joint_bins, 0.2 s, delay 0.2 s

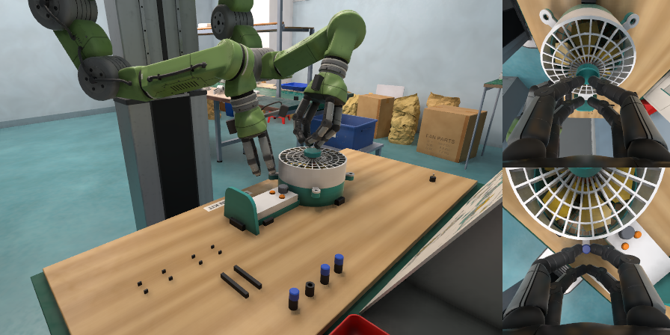R joints -36 -41 55 88 149 106 -133, 350 10 72, 19 19 -96, 71 -70 0, 7, tips 18 -11 145, 18 12 146, -18 5 145, -18 -5 145. L joints -2 -26 59 79 152 141 -43, 427 80 144, 0 -42 -91, 100 1 0, 4, tips 19 10 147, 18 -10 146, -18 -10 146, -18 10 146. Torso joints 775. Base. Camera 853 -475 351, -70 61 -37, 67 75 -2

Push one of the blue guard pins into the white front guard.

128 128 128 128 128 128 128 25 128 127 128 128 129 128 128 130 129 128 126 129 128 128 126 129 129 126 129 8 128 128 128 128 128 128 128 128 128 128 128 128 128 128 128 128
